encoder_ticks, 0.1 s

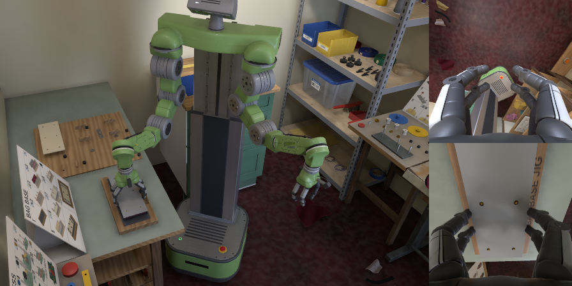R joints 5 -15 60 67 120 147 -14, 474 -230 878, -1 0 -100, -64 76 1, 94, tips 18 -57 148, 18 53 147, -18 54 147, -18 -56 147. L joints 48 -28 83 62 110 159 -150, 326 472 945, 0 0 -100, 85 -52 0, 40, tips 18 28 147, 18 -28 146, -18 -28 146, -18 28 146. Torso joints 720. Base. Camera 1493 362 2031, -78 -18 -60, -26 97 4
2102,1873,2733,2811,3418,3722,1884,94,18,-57,148,18,53,147,-18,54,147,-18,-56,147,2599,1725,2993,2758,3303,3861,343,40,18,28,147,18,-28,146,-18,-28,146,-18,28,146,720,0,0,2048

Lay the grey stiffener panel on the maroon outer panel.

2102,1878,2709,2822,3434,3703,1900,79,18,-35,148,18,16,143,-18,19,145,-18,-16,144,2599,1725,2993,2758,3303,3861,343,40,18,28,147,18,-28,146,-18,-28,146,-18,28,146,720,0,0,2048
